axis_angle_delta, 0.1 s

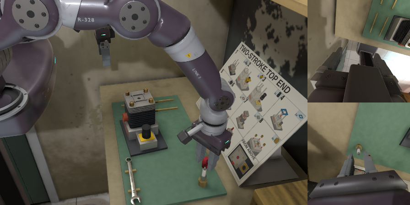R 541 -227 112, 0 0 -100, -50 87 0, 30. L 301 266 220, 0 0 -100, 9 -100 0, 94. Base. Camera 291 -697 677, 17 80 -58, 98 -21 0

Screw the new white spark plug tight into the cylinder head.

right position: 0.0 0.0 -0.5
left position: 0.0 0.0 0.0
base: 0.0 0.0 0.0
